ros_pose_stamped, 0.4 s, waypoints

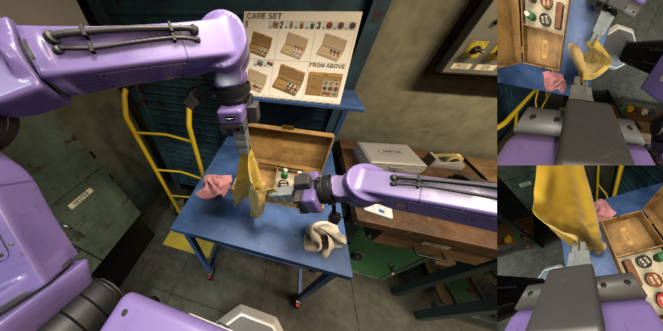R 419 27 1027, 8 82 -57, 100 -9 1, 2. L 440 122 1156, 1 -14 -99, -100 -8 0, 2. Base. Camera 129 22 1412, 70 20 -69, 27 -96 0
right_pose: {position: {x: 0.4188, y: 0.0268, z: 1.0270}, orientation: {x: -0.651, y: -0.599, z: -0.347, w: 0.311}}
right_gripper: {position: 0.0018}
left_pose: {position: {x: 0.4396, y: 0.1215, z: 1.1559}, orientation: {x: 0.732, y: -0.677, z: 0.051, w: 0.047}}
left_gripper: {position: 0.0018}
base: {forward: 0.0000, left: 0.0000, turn_left: 0.000}

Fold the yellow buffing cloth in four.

right_pose: {position: {x: 0.4081, y: 0.0142, z: 1.0497}, orientation: {x: -0.682, y: -0.646, z: -0.253, w: 0.232}}
right_gripper: {position: 0.0004}
left_pose: {position: {x: 0.4194, y: 0.1468, z: 1.1341}, orientation: {x: 0.739, y: -0.668, z: 0.063, w: 0.055}}
left_gripper: {position: 0.0001}
base: {forward: -0.0005, left: 0.0000, turn_left: 0.000}
